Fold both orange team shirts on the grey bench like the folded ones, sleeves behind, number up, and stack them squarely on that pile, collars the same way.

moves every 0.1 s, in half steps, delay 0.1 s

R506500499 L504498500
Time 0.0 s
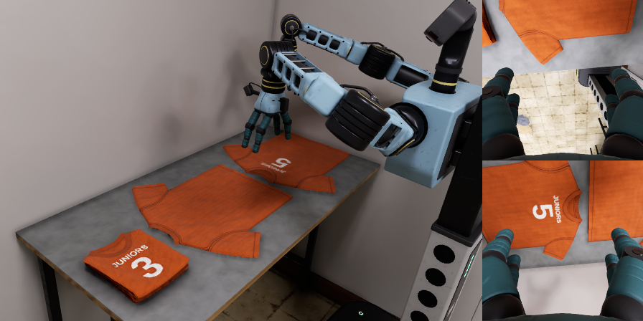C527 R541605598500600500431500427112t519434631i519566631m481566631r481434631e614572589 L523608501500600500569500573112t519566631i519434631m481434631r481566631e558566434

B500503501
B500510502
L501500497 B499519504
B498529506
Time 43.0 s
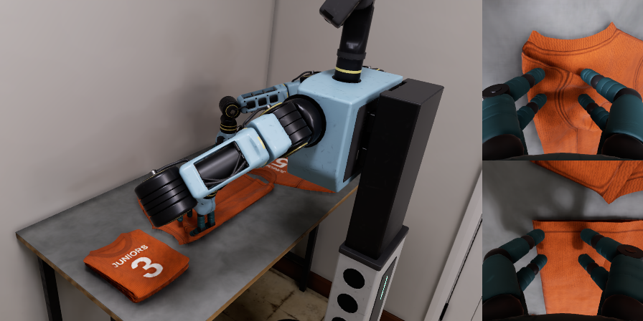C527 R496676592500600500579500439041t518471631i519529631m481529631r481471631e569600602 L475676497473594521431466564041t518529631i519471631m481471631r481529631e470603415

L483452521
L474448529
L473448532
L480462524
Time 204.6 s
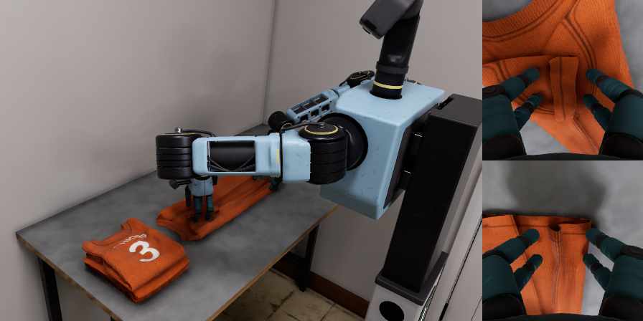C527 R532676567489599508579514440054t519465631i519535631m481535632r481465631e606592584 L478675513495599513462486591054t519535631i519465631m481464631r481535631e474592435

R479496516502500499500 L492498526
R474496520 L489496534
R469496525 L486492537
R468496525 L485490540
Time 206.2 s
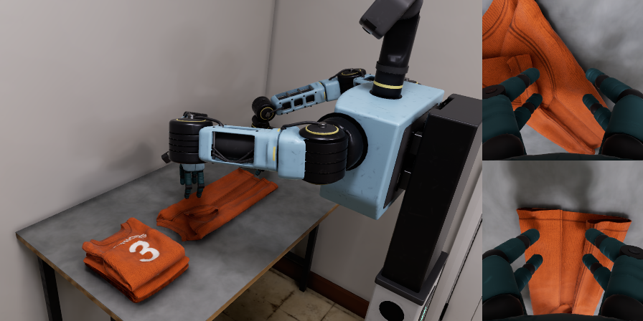C527 R520668576492599506585510448051t519466631i519533631m481533631r481466631e596590583 L470665528497600509472490595052t519534631i519466631m481466631r481534631e478590449

R512474477498482496500t500500501i500501500m500501500r500499500 L503478481496518500500t500499500i500501500m500501500r500499500
R513476475498482496500 L504478479496518500500r500500501
R515476469498482496500t500500501i500501500m500501500r500500501 L505480476496518500500i500501500m500501500r500499500
R518478466498482496500t500501500e501484502 L506480473496518500500t500499501i500499501m500500501r500501501
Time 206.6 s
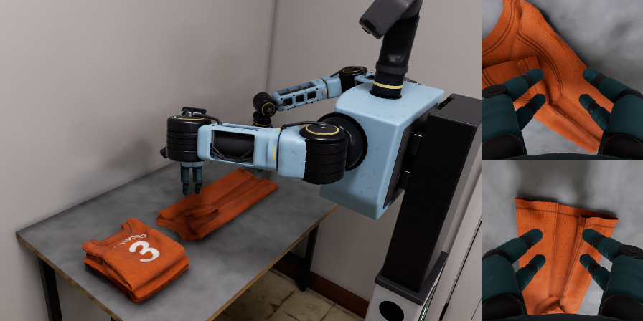C527 R521664573494600505590507457047t519468631i519531631m481531631r481469631e597588583 L470661526498600507481493598046t519532630i519469631m481469631r481530631e477588448

R518480461498480496500m500499500r500501500 L507482471496518500500t500500501i500501500r500499500
R521482458498480495500t500505499i500494500m500493499r500506499 L510484467496520500500t500496499i500506499m500506499r500494499
R523484454498480495500t500501499i500500501m500499500r500501499 L511486465495520498500t500499500i500501500m500501500r500499500
R525484452498482495500t500504499i500495499m500495499r500506499 L512486462495520498500t500496499i500505499m500506499r500494499
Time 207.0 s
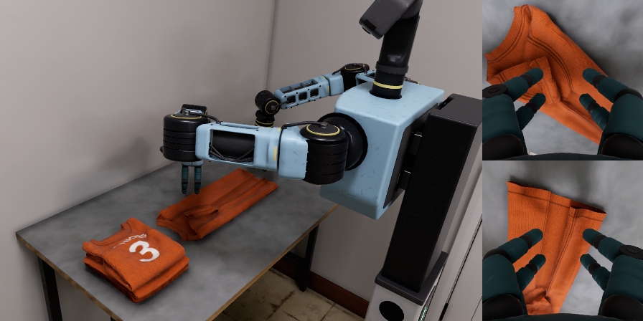C527 R524660567496600503594505466045t519470631i519531631m481530631r481470631e598586584 L471659522498600505491495600044t519531631i519470631m481470631r481530631e475586444

R526486449498482496500t500501500i500499500m500500501r500501500 L513488459495518498500t500500501i500500501m500501500r500500501
R528488444498482496500 L515490456496518500500t500496499i500506499m500506499r500494499
R529490441498482496500m500500501 L516492453497518499500t500500501i500500501m500500501r500500501
R529492443498482495500 L515492456497518499500t500499500i500499500m500499500r500501500
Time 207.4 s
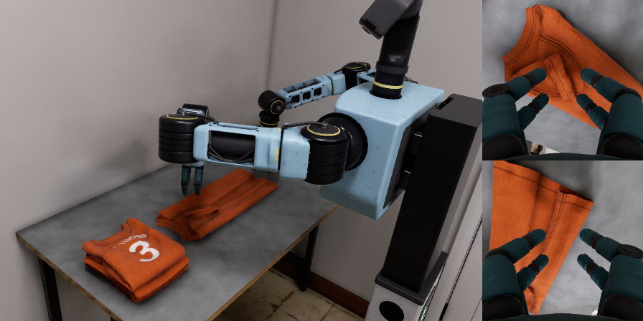C527 R528658559498600502597503476039t519473631i519528631m481528631r481473631e599585584 L473657516499600502502498600039t519528631i519473631m481474631r481526631e474584440

R527494448498484495500 L514494459497516499500m500497501
R522496457497488497500 L513496466497512499500
R518498466497490499500i500499500 L510498474497508499500
L508500483497506499500
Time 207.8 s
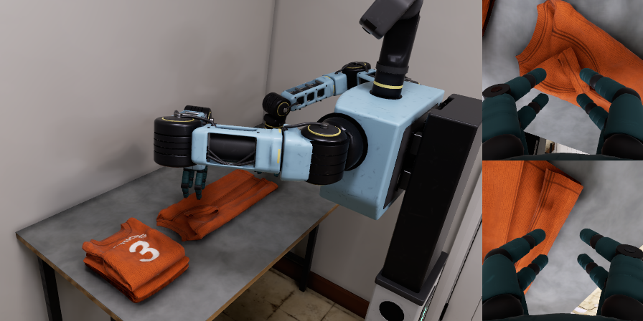C527 R532657551500600501599500485039t519472631i519528631m481528631r481473631e599585584 L475656509500600501511499599038t519527631i519473631m481473631r481527631e473584434

L505500491
hold
R503500497
hold
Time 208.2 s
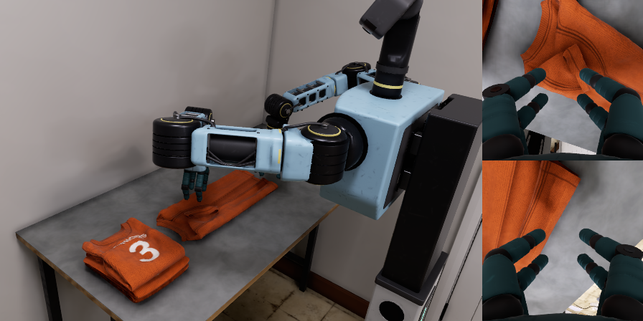C527 R533657549500600500599500487039t519472631i519527631m481528631r481473631e599585584 L476656507500600500514500599039t519527631i519473631m481473631r481527631e473583432

hold
R501500506501504502500 L504500500503496501500
R499502513502508504500 L505502502504492500500
R498504525503512507500 L509506505509488500500
R498508534505518511500 L510510509512484501500
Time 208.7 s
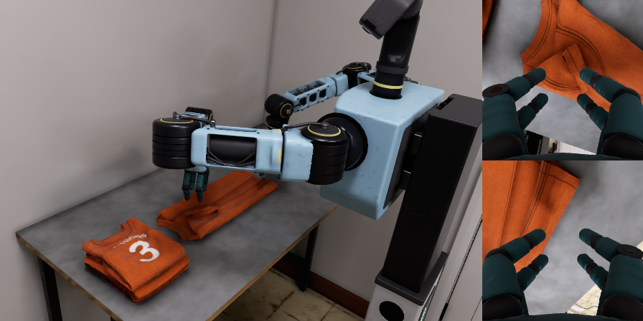C527 R533658550499600501599501485039t519472631i519527631m481528631r481473631e599585584 L476656508500600501511499599039t519527631i519473631m481473631r481527631e473584432

R497512543508522512500 L513516510514478502500
R495516548508526514500 L516520511517474503500
R495520548507528516500 L515524509519472503500
R494524546508530518500 L515528509521472502500e500510489
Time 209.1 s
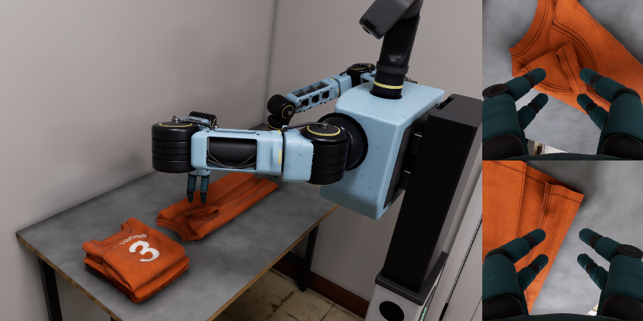C527 R532660557493600505596508473039t519472631i519527631m481527631r481473631e603586584 L478659510498600509500491600039t519527631i519473631m481473631r481527631e472585431

R495528542508530518500 L513530510521472504500e500514485
R495530537508530518500 L512530508521472504500e501514487
R495530533510530517500 L510532507521472504500
R493532529508528518500 L509536505521472502500
